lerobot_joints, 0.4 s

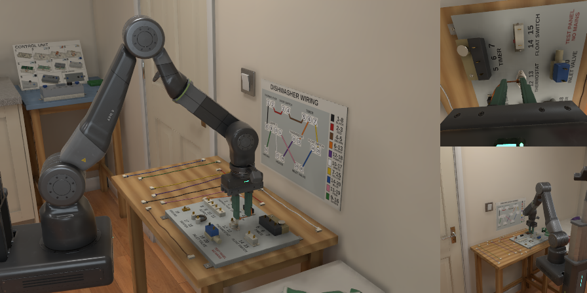R joints -1 40 91 0 49 -104, 538 -56 60, 0 0 -100, -96 -27 0, 26. Torso joints 462. Base. Camera 215 -1306 723, 19 92 -34, 98 -21 -1
{"j1.pos": -1.3, "j2.pos": 39.6, "j3.pos": 91.0, "j4.pos": -0.3, "j5.pos": 49.5, "j6.pos": -104.1, "grip.pos": 24, "t1.pos": 462.0, "forward.pos": 0.0, "left.pos": 0.0, "turn_left.pos": 0.0}

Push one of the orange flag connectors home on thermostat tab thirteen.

{"j1.pos": -1.2, "j2.pos": 40.4, "j3.pos": 91.4, "j4.pos": -0.1, "j5.pos": 48.3, "j6.pos": -104.3, "grip.pos": 23, "t1.pos": 461.2, "forward.pos": 0.0, "left.pos": -0.1, "turn_left.pos": 0.0}
